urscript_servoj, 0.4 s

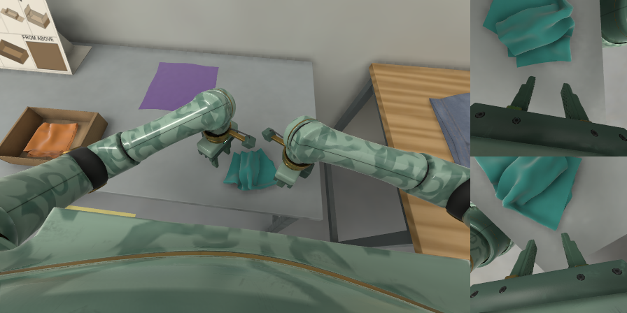R joints 50 32 -78 116 86 -114 49, 341 -107 861, 3 0 -100, 91 -41 3, 43. L joints 40 21 -59 103 90 -130 -11, 380 82 860, -3 -1 -100, -86 50 2, 45. Torso joints 383. Base. Head 7 63. Camera 113 8 1400, 45 5 -89, 12 -99 0
servoj([0.8690, 0.5646, -1.3587, 2.0215, 1.5024, -1.9883, 0.8635]) # right
rq_move(155) # right
servoj([0.6974, 0.3594, -1.0279, 1.8020, 1.5710, -2.2642, -0.1878]) # left
rq_move(150) # left
set_torso([0.383])
set_base([0.000, 0.000, 0.0000])
set_head([0.1200, 1.0994])

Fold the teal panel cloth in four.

servoj([0.8689, 0.5569, -1.3429, 1.9837, 1.5271, -1.9798, 0.5319]) # right
rq_move(148) # right
servoj([0.6665, 0.3815, -1.0537, 1.8771, 1.5363, -2.2558, 0.1110]) # left
